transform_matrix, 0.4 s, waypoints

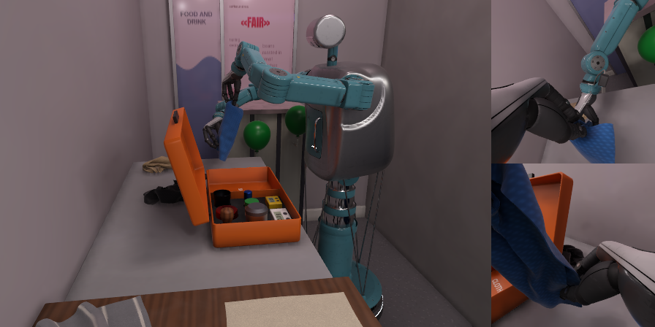R 531 -75 936, -19 65 -73, 91 39 11, 0, tips 15 37 126, 23 51 126, 4 52 126. L 467 -66 1113, 0 0 -100, -60 80 0, 0, tips 15 -35 126, 21 -48 125, 5 -47 126. Base. Camera 620 1407 1340, -13 -94 -31, -99 14 0
right matrix: -0.359 0.913 -0.194 0.531 0.647 0.393 0.653 -0.075 0.673 0.109 -0.732 0.936; gripper: 0.000; thumb: 0.015 0.037 0.126; index: 0.023 0.051 0.126; middle: 0.004 0.052 0.126
left matrix: -0.801 -0.599 0.001 0.467 -0.599 0.801 -0.003 -0.066 0.001 -0.003 -1.000 1.113; gripper: 0.000; thumb: 0.015 -0.035 0.126; index: 0.021 -0.048 0.125; middle: 0.005 -0.047 0.126
base: 0.000 0.000 0.000

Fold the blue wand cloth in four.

right matrix: -0.557 0.805 -0.204 0.545 0.631 0.570 0.526 -0.072 0.540 0.164 -0.826 0.937; thumb: 0.016 0.051 0.121; index: 0.021 0.042 0.123; middle: 0.004 0.048 0.124
left matrix: -0.866 -0.500 -0.005 0.446 -0.500 0.866 -0.002 -0.064 0.005 0.001 -1.000 1.091; thumb: 0.016 -0.052 0.120; index: 0.020 -0.041 0.122; middle: 0.004 -0.043 0.123
